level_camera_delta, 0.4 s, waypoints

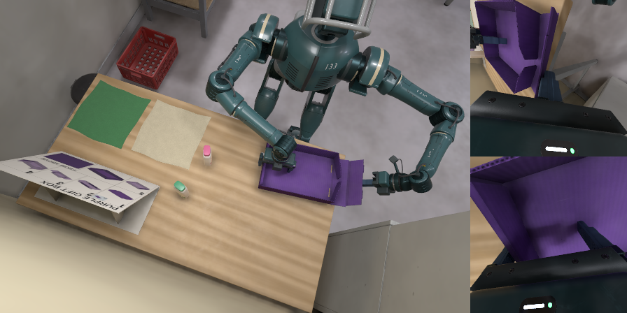R 217 1050 348, 2 100 -1, 97 -2 -23, 108. L 534 1025 276, -68 72 15, 70 70 -16, 0. Base. Camera 1883, 5 94 35, 100 -5 0

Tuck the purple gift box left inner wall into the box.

R500509501501499501501 L484473503496500482518 B500500500
